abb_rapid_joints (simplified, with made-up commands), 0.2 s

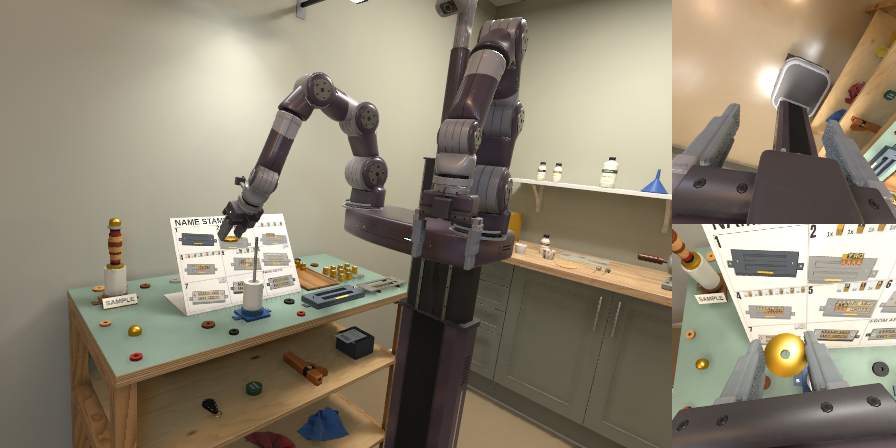R joints 10 17 42 101 -80 39 -34, 397 -387 1110, 6 -64 -77, -99 -12 3, 44. L joints 11 -8 21 135 0 33 0, 275 232 1193, -1 0 -100, 20 -98 0, 94. Torso joints 898. Base. Camera 915 606 1363, -68 -72 -18, -74 67 10
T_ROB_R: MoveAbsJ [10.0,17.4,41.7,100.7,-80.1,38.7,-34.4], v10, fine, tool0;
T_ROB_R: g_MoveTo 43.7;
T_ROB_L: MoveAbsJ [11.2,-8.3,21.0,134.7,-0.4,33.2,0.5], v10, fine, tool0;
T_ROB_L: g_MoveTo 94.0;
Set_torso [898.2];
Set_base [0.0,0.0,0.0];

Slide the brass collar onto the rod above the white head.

T_ROB_R: MoveAbsJ [9.2,10.9,42.5,107.0,-77.7,39.7,-31.9], v200, fine, tool0;
T_ROB_R: g_MoveTo 33.2;
T_ROB_L: MoveAbsJ [11.2,-8.3,21.1,134.7,-0.4,33.2,0.5], v10, fine, tool0;
